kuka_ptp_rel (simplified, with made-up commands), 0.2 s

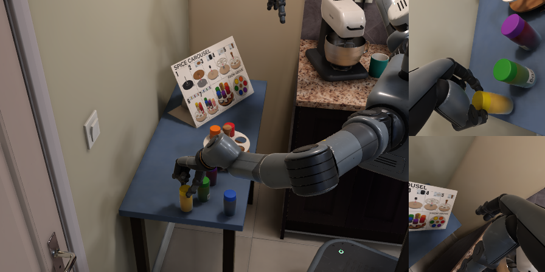R joints 114 74 -75 92 -99 112 -97, 532 -220 422, 0 0 -100, 64 -77 0, 96, tips 17 -13 122, 29 106 123, 6 107 125, -18 107 121. L joints 76 103 -106 127 33 -32 44, 539 361 84, 16 34 -93, -89 45 1, 16, tips 15 -24 123, 25 -68 125, 6 -44 71, -13 -40 62. Torso joints 492. Camera -72 1255 1059, 42 -69 -59, -86 -51 -1

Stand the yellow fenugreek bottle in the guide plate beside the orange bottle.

L: PTP_REL {A1 3.86, A2 2.59, A3 1.99, A4 2.45, A5 10.19, A6 -1.73, A7 -9.21}
L: GRIP(1.1)
L: SET_middle({middle_x 0.0, middle_y 0.0, middle_z -1.6})
L: SET_ring({ring_x 0.0, ring_y 0.0, ring_z -1.7})
